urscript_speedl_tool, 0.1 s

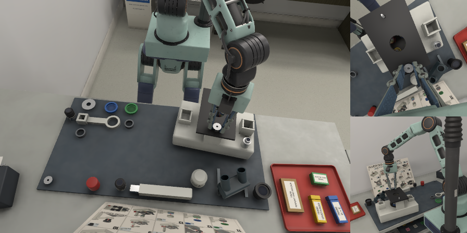R 164 582 367, 0 100 0, 93 0 -37, 26. Base. Camera 767, 4 83 56, 100 -5 0

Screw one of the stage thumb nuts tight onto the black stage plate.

speedl(in_tool([0.005, 0.007, 0.000, 0.00, 0.00, 2.21]), a=5)
rq_move(225)
set_base([0.000, 0.000, 0.00])
